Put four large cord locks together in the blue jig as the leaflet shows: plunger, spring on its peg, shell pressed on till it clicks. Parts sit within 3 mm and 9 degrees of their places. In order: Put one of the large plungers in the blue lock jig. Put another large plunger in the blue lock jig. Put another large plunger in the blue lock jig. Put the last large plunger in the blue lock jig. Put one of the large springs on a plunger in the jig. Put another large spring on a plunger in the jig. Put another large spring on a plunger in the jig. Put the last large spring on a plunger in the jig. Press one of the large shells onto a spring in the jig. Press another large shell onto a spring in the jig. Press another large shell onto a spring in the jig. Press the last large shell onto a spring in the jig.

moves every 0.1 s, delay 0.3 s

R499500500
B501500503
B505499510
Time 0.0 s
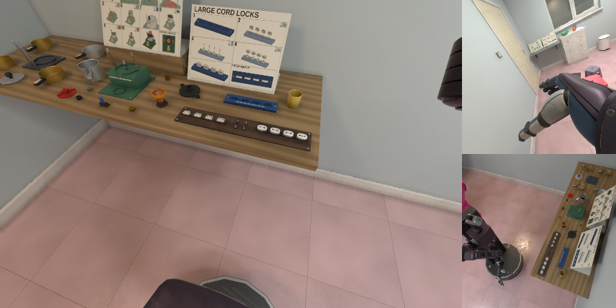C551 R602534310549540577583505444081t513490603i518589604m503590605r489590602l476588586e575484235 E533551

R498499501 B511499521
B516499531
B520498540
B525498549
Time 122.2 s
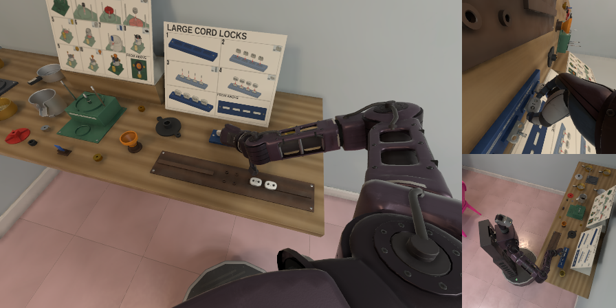C555 R504629361520562576403502524019t513518604i513560605m506538554r492536548l482534543e577571315 E478554

Rr500499502l501499502
R500501499
R500502499
hold
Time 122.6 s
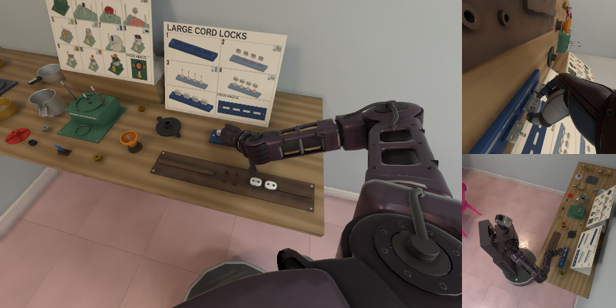C555 R504629361520562576403502524019t513517604i513561605m506537555r492535548l482535544e577571315 E478554

hold
R499500499
hold
hold
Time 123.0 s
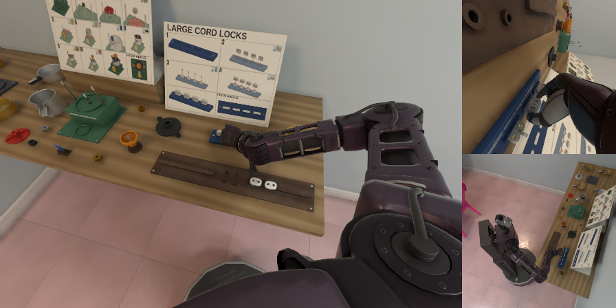C555 R504630361520562576403502524019t513517604i513561605m506537555r492535550l482534545e577571315 E478554

Rt500504500i500496500
Rt500501500i500499500
Rt500499500i500501500
Rt500497500i500503500
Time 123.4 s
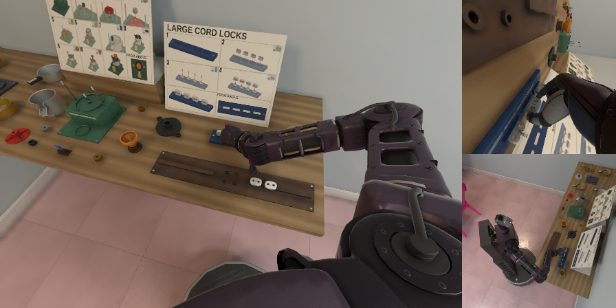C555 R504630361520562576403502524019t513517604i512561605m506537555r492535550l482534545e577571315 E478554

Rt500497500i500503500
hold
Rt500499500
hold
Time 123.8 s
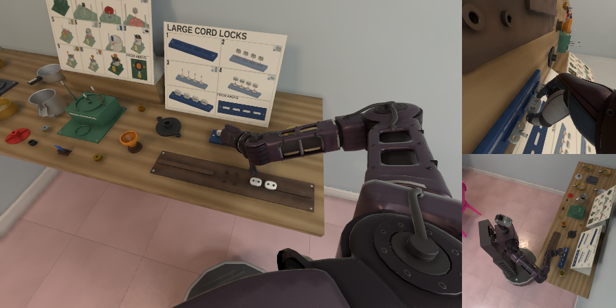C555 R504630361520562576403502524022t513515604i512562605m506537555r492535550l482534545e577571315 E478554

Ri500502500
R500499499
R501499499
R501497499i501502500
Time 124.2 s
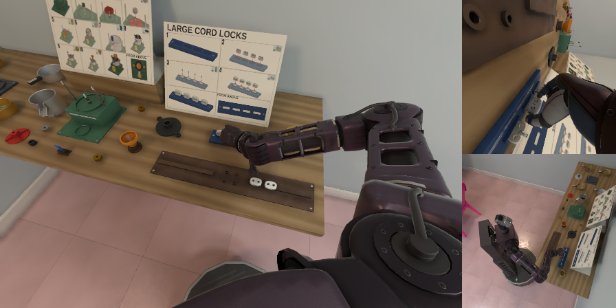C555 R504630361520562576403502524024t513513605i512564605m506537555r492535550l482534545e577571315 E478554

R500495499499500500500i501500500
R499490499495501501500m500500503r500500502l500500501
R500486499490501503500m500500504r500500503l500500502
R502487496485500504500m500500505l500500502
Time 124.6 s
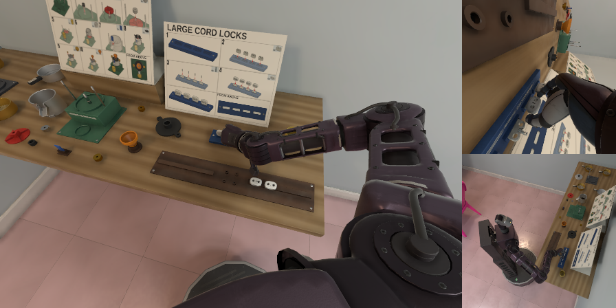C555 R504629361520562576403502524025t513513605i513566605m506537555r492535550l482534545e578571315 E478554

R505491492483500505500l500500502
R508494489482500505500m500500503r500500502
R509495487482500504500l500500501
R511495484482500504500l500500501e512482493
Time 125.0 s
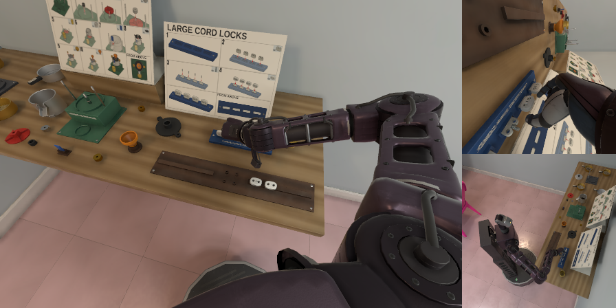C555 R505625360517575564403502524025t513513605i513565605m506537560r492535552l482534547e580566314 E478554

R512496482481501505500r500499501
R514497480481501505500
R514498479481500505500r500499501l500499501
R515499478481500505500
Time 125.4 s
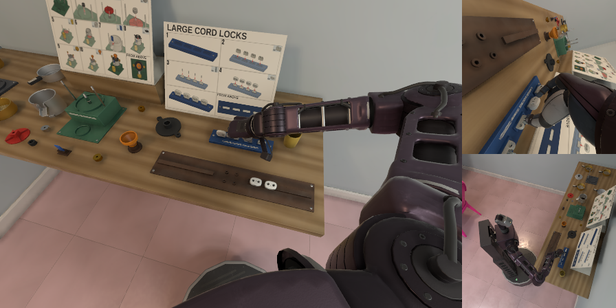C555 R510623353512590541403502524025t513513605i513565605m506537562r492535554l482534549e585558312 E478554

R516500477481501505500
R516501477482501504500
R516501477482500504500
R516502477481500505500
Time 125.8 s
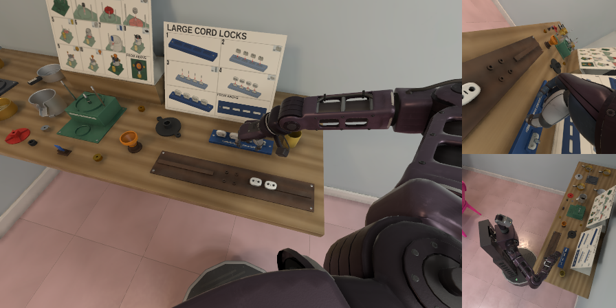C555 R516623343504599515403501524025t513513605i513565605m506537562r492534555l482533550e591554307 E478554

R515503477481500505500
R514504478481500505500
R513504480481500505500
R512504482481500505500
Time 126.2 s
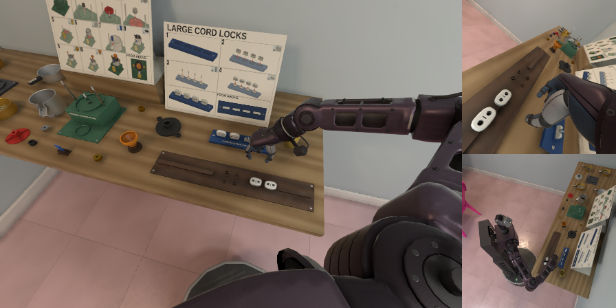C555 R523624333497599488403500525025t513513605i513565605m506537562r492534555l482533550e597554301 E478554

R511505483481500504500
R510506486482501504500
R508506488482501504500
R506507491485500504500
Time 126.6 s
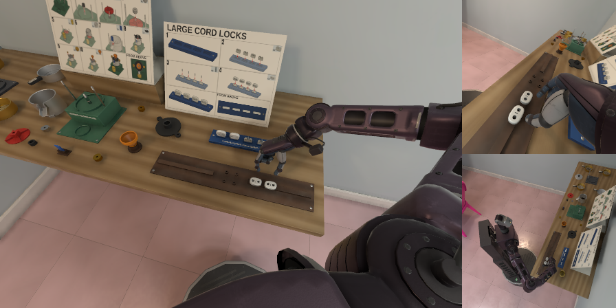C555 R528625324490592462403500524025t513513605i513565605m506537562r492534555l482533550e599556297 E478554

R504507494488500503500
R502504496
R500501498498500500500
hold
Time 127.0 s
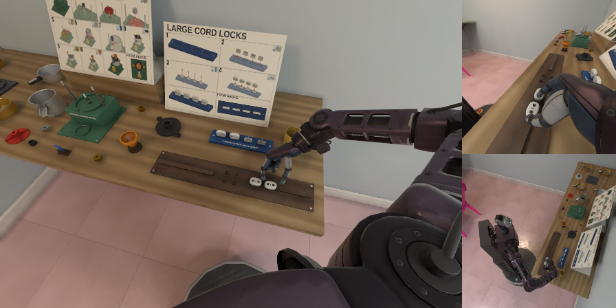C555 R532628318484579441403500525025t513513605i513565605m506537562r492534555l482533550e598558299 E478554

R499500500500500500500
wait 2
R498503499
R498506499
R498507500
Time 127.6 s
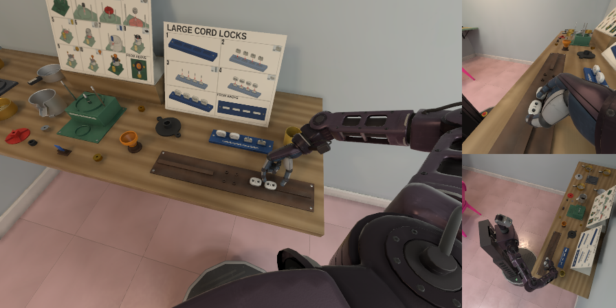C555 R532628318484577438403500525025t513513605i513565605m506537562r492534555l482533550e597559300 E478554

R498507500
R499506499
R500504499
hold
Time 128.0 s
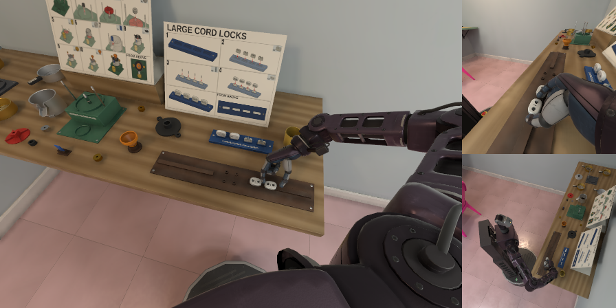C555 R532631318484577438403500525025t513513605i513565605m506537562r492534555l482533550e596560300 E478554

hold
hold
Rt499505500i499495500
hold
Ri500495500
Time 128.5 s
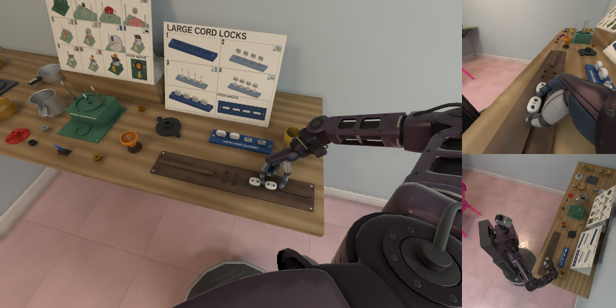C555 R532632318484577438403500525025t513513605i513565605m506537562r492534555l482533550e596561301 E478554

R499501499t499505500i500494500
Rt500504499i501495499
Rt500509498i501491498m500500497r500500498l501500498
Ri501491498
Rt500510498i501491498r500500497
Rm500500497l501500498
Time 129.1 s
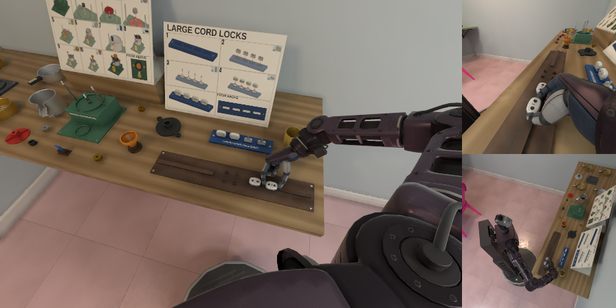C555 R532632318484577438403500525020t513517605i513561606m506537562r492534555l482533550e596561301 E478554

Rr500500498
hold
R499500500m500500497r500500498l500500498
R499498500
R499495499t500508499i501492499r500500498l500500498
R499491499505500499500t500505499i500495499m500500499r500501499l500501499
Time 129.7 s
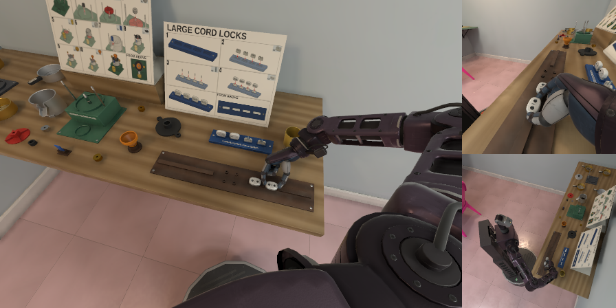C555 R532633318484577438403500525019t513517604i513560605m506537557r492533552l483533546e596561301 E478554

R498488499511500497500m500500501
R497489501515500496500i500495499r499502500l500501501
R496490505517500496500m500500502r499501501
R494491509517500495500
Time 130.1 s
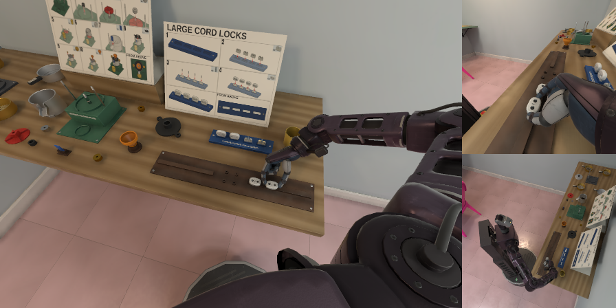C555 R532631318484579440403500525019t513517604i513560605m506537555r492533549l482533544e597560300 E478554

R493492511518500495500
R492492514518500495500
R492492515518500495500
R491493517518500496500
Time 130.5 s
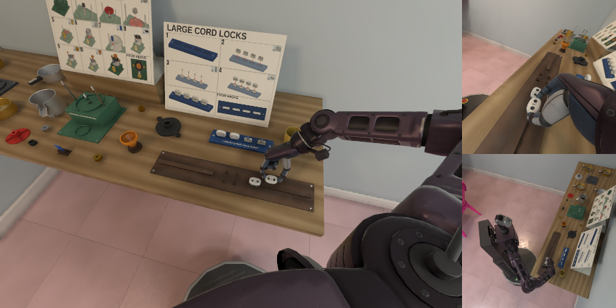C555 R530627321490591461403500525019t513517604i512561605m506537556r491535550l482534545e601556295 E478554

R490494518518500496500
R490494519518500495500e496496507
R490494520519500495500e495495509
R489495520519500495500
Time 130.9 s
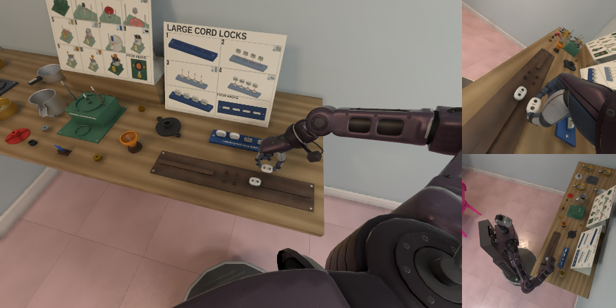C555 R527624328496599487403500525019t513517604i512561605m506537557r491535550l482534545e601555295 E478554

R489496520518500495500
R489497520518500495500
R490498520519500495500
R491499519519499495500t501507499i501493499
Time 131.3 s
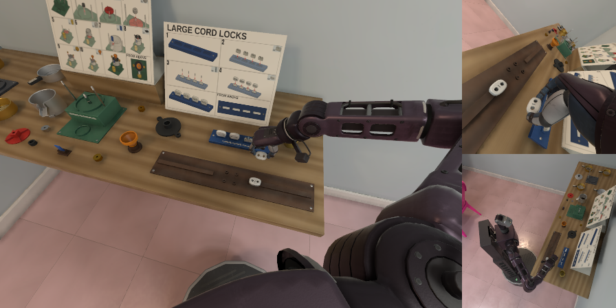C555 R524622338504599514403500526019t513517604i512561605m506537557r491535550l482534545e599554298 E478554

R491500518519499495500t501508499i501492499m500500499r500500499
R491501516519500495500t500509499m500500498l500500499
R492501514519500495500t500510498i501491498r500501498
R493502512519500495500m500500498l500500498
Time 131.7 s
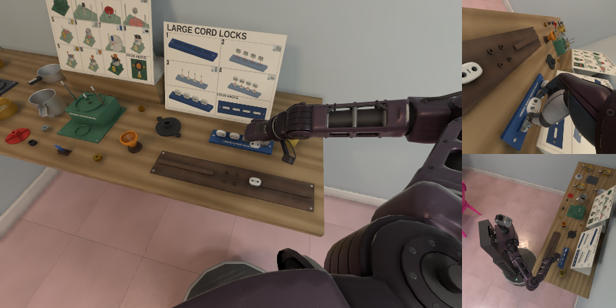C555 R520621348510591539403500525019t513517604i512560605m506537557r491535550l482534545e595555303 E478554

R494504510518500495500i501490498m500501498r500501498
R495506507515500496500l500501499
R496506505513500497500t501508499i501492499
R498503503t500505499i501495499m500500501
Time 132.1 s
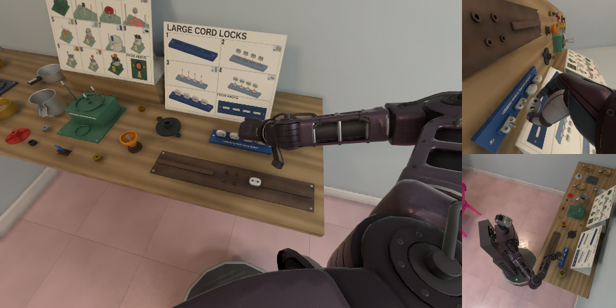C555 R517621355517576563403500525018t513518604i512560605m506537555r491536549l482534544e591559306 E478554

Rt500504499m500499502r500499502l501499502
R499500499501500500500m500499503
Rr500499502
hold
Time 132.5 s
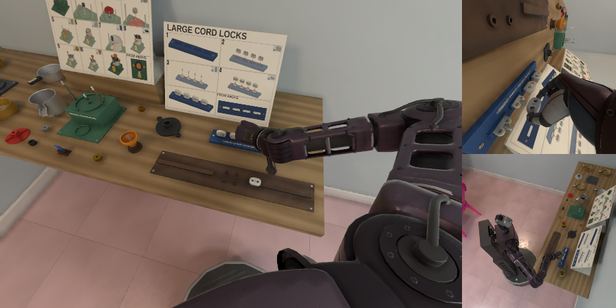C555 R515623358520564575403500525019t513518604i512561606m506538553r491536547l482535543e588564308 E478554

hold
R500501499499500500500
R500503499
R500504499
R499504499
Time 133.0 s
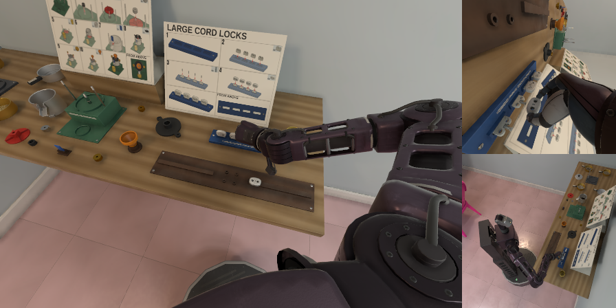C555 R515623358519563575403500525019t513517604i513560605m506537556r492535550l482534545e588564308 E478554

hold
hold
R500500500500499500500
hold
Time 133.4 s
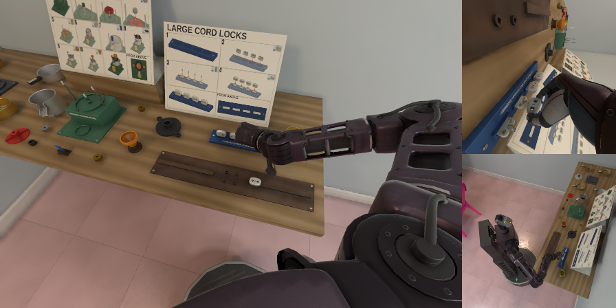C555 R516625358519564575403500525019t513517604i513560605m506537556r492535550l482534545e588565308 E478554

R500499499500500500500
R499499499
hold
hold
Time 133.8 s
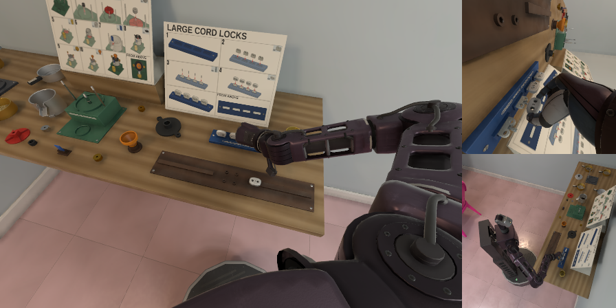C555 R516625358519564575403500524019t513517604i513560605m506537556r492535550l482534545e588565308 E478554

hold
hold
R499502500t501506500m500500501r500500501l500500501
R499504500
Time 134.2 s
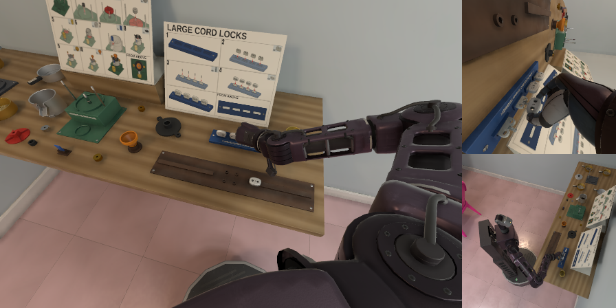C555 R516625358519564575403500525019t513517604i513560605m506537556r492535550l482534545e588565308 E478554

R500504500
R500504500
R499505500
R499506499
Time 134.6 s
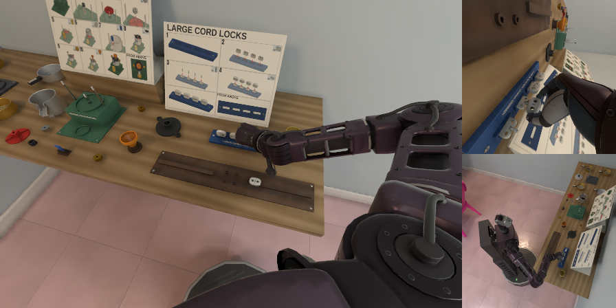C555 R515626358519564575403500525019t513517605i513560605m506537557r492535551l482534546e588565308 E478554

R499506499
R499505499
R499504499
R500503500
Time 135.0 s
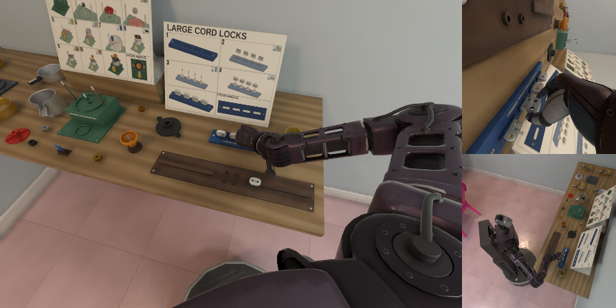C555 R516628358519564575403500525019t513517605i513560605m506537557r492535551l482534546e587567308 E478554

R500502500
R500502500t501508499i501493499m500500499r500500499l500500499
Rt501509498i501492498m500500498r500501498
Rt502510498i501490498l500501498
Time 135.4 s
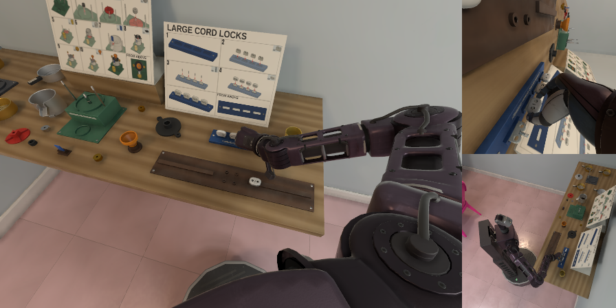C555 R516630358519564575403500525019t513517605i512561605m506537557r492535551l482534546e587568309 E478554

R499498499t502511498i501489498m500500498r500501498
R499496499t502512498i501488498m500500498l500501498
Rt502511498i502490498r500500498
R499498500t500507499i501493499m500501499r500500499
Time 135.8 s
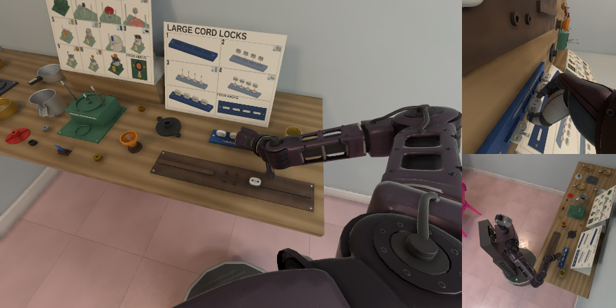C555 R516630358519564575403500525019t512517604i512560605m506537556r492536549l482534545e587568309 E478554

Rt500506499i501495499m500500501r500500501l501499501
hold
Rt500506499m500500502r500499502l501499502
Ri501494499
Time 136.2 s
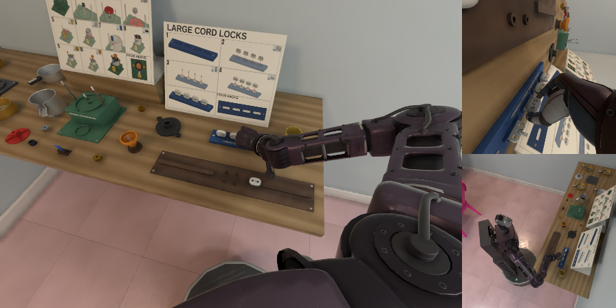C555 R516629358519564575403500525019t514517605i512560605m506537554r492536547l481535543e587567308 E478554

R499501499
R499502499
hold
hold
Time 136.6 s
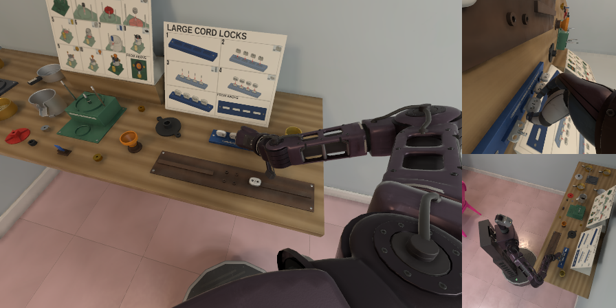C555 R516629358519564575403500525019t513517605i512561605m506537555r492535549l482534545e587567308 E478554

hold
Rt500503500i500497500
R500500499t501500500i500499500
Rt500498500i500502500
Rt500496500i500504500
